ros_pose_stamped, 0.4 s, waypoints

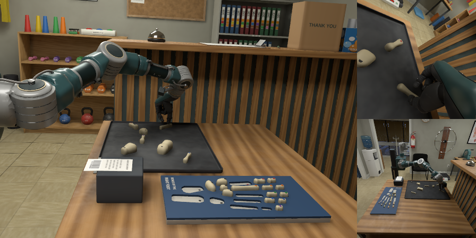R 607 -546 40, 13 -16 -98, 76 65 -1, 9, tips 15 30 124, 15 64 125, 6 43 74, -9 40 66, -21 39 60. Base. Camera -770 -388 413, 96 -15 -26, -14 -99 6
pose: {position: {x: 0.6073, y: -0.5465, z: 0.0397}, orientation: {x: 0.416, y: 0.904, z: -0.045, w: 0.091}}
gripper: {position: 0.0091}
thumb: {thumb_x: 0.0153, thumb_y: 0.0295, thumb_z: 0.1245}
index: {index_x: 0.0154, index_y: 0.0638, index_z: 0.1253}
middle: {middle_x: 0.0062, middle_y: 0.0435, middle_z: 0.0742}
ring: {ring_x: -0.0094, ring_y: 0.0403, ring_z: 0.0658}
little: {little_x: -0.0210, little_y: 0.0391, little_z: 0.0597}
base: {forward: 0.0000, left: 0.0000, turn_left: 0.000}

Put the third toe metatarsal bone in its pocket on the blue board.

pose: {position: {x: 0.6104, y: -0.5508, z: 0.0291}, orientation: {x: 0.420, y: 0.901, z: -0.050, w: 0.094}}
gripper: {position: 0.0096}
thumb: {thumb_x: 0.0154, thumb_y: 0.0293, thumb_z: 0.1245}
index: {index_x: 0.0153, index_y: 0.0641, index_z: 0.1253}
middle: {middle_x: 0.0065, middle_y: 0.0436, middle_z: 0.0738}
ring: {ring_x: -0.0095, ring_y: 0.0404, ring_z: 0.0659}
little: {little_x: -0.0208, little_y: 0.0390, little_z: 0.0598}
